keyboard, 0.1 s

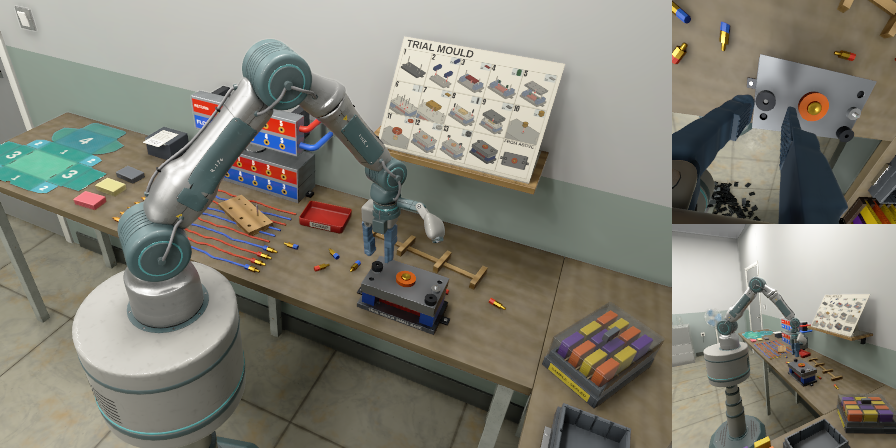R 150 898 1066, 8 100 -4, 85 -9 -52, 38. Camera 1059, 1 60 80, 100 -2 0

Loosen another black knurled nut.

> a1 f5 w1
